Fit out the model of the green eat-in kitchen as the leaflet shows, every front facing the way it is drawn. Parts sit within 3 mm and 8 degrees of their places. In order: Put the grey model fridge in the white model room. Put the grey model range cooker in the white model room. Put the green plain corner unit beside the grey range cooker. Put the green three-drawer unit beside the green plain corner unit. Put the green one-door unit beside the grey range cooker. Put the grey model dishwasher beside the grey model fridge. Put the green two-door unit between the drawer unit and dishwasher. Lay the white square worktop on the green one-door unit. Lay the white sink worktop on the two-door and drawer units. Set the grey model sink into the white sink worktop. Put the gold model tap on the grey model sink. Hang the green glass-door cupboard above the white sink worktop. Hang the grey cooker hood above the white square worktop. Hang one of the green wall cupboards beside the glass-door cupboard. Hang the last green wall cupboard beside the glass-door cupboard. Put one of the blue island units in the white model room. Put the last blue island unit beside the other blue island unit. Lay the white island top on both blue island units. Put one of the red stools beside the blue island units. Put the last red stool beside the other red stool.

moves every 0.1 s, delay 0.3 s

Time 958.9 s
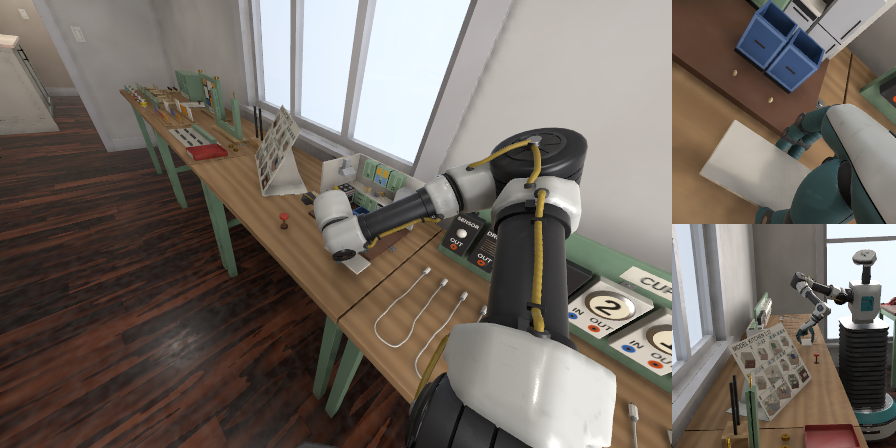C537 R525610362500600500570500571053t515512624i523581625m507581625r490541558l479540553e575522320 E455530

R505492510m499493499r500501499l500501499
R510487522
R516479534
R520474540
R521470542501501500500
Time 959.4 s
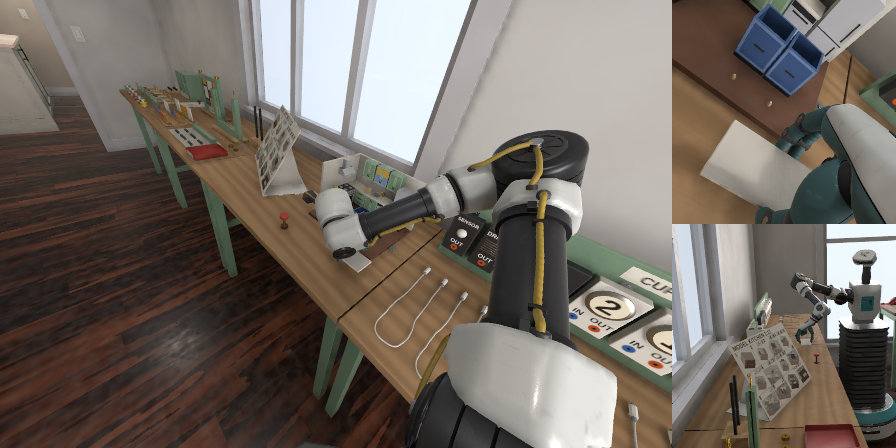C537 R526609364500600500570500571053t515512624i523581625m506581625r490542556l478541551e576522320 E455530

R520470542
R519471542
R519474542
R519482541
R517492537501501500500
